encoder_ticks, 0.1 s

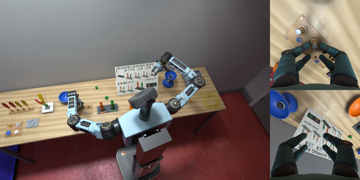R joints 99 75 -86 105 -87 86 97, 492 -345 322, 24 10 -97, -39 92 0, 42, tips 19 -29 131, 19 29 131, -19 29 131, -19 -29 131. L joints 58 48 -69 59 -106 76 -48, 544 401 55, 0 0 -100, 55 -84 0, 24, tips 19 20 131, 19 -20 131, -19 -20 131, -19 19 131. Torso joints 768. Base. Camera -336 275 1541, 49 -25 -84, -39 -92 4
3172,2906,1070,3248,1060,3031,3157,42,19,-29,131,19,29,131,-19,29,131,-19,-29,131,2709,2594,1260,2720,844,2912,1504,24,19,20,131,19,-20,131,-19,-20,131,-19,19,131,768,0,0,2048

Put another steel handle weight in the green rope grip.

3172,2906,1070,3248,1060,3031,3157,42,19,-29,131,19,29,131,-19,29,131,-19,-29,131,2708,2595,1260,2721,843,2909,1505,22,19,17,131,19,-18,131,-19,-17,131,-19,17,131,768,0,0,2048
